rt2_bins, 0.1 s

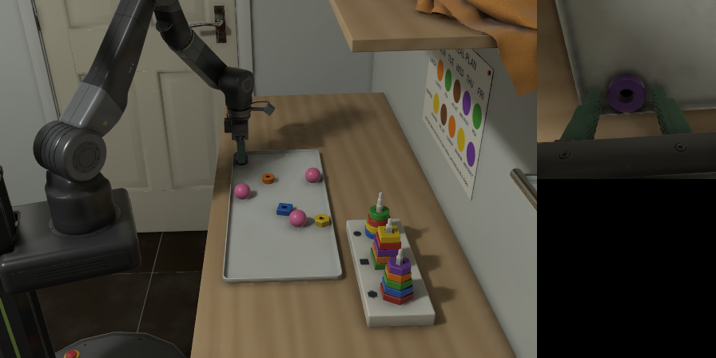R 512 248 831, -1 0 -100, -27 -96 0, 52. Base. Camera 154 -1232 1619, 25 83 -50, 95 -30 -3

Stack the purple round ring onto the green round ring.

0 128 128 126 128 128 128 135 128 128 128
